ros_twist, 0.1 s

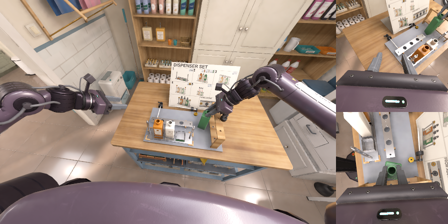R 520 -155 1037, 3 50 -87, 100 -7 -1, 22. L 453 275 1124, 59 -50 -64, -65 -76 0, 50. Base. Camera 130 10 1512, 61 8 -79, 13 -99 0

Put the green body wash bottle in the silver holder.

right_twist: {linear: {x: -0.019, y: 0.058, z: 0.084}, angular: {x: 0.00, y: -0.06, z: -0.36}}
right_gripper: {position: 0.000}
left_twist: {linear: {x: 0.000, y: 0.000, z: 0.000}, angular: {x: 0.00, y: 0.00, z: 0.00}}
left_gripper: {position: 0.050}
cmd_vel: {linear: {x: 0.000, y: 0.000}, angular: {z: 0.00}}
